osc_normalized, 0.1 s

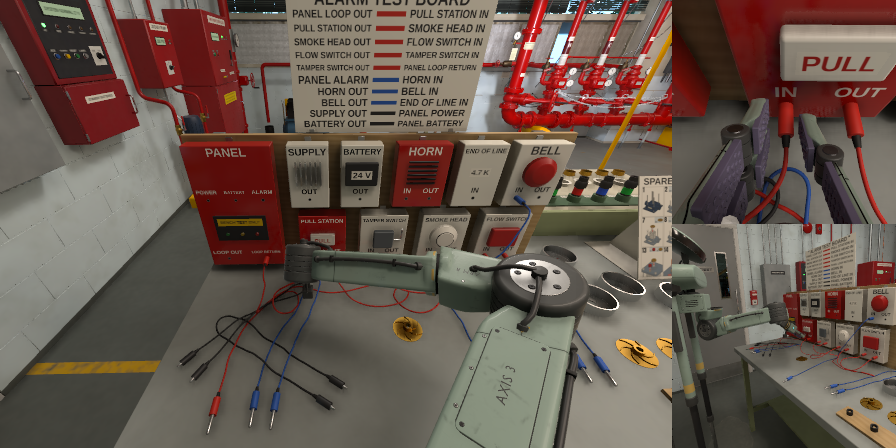R 809 231 75, 76 21 -61, 26 -97 0, 24. Base. Camera 243 22 568, 82 20 -53, 24 -97 0

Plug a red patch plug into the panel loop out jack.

[-0.123, -0.003, 0.064, -0.003, 0.013, 0.125, 0.60, 0.000, 0.000, 0.000]
